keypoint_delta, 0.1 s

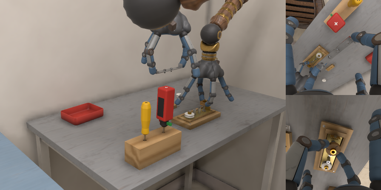R 273 445 1238, 0 100 0, 23 0 -97, 35, tips 0 -28 178, 123 0 175, 0 27 178, -123 0 175. L 89 240 1005, 0 100 0, -73 0 -69, 122, tips 0 71 179, 116 0 177, 0 -70 178, -116 0 177. Base. Camera 519, 1 32 95, 100 -2 0

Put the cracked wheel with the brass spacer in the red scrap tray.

R496484500503499485496499514t500507497i507500495m500489495r493500495 L500500500511500510489500489t500486498i500500500m500521497r500500500 B500500500
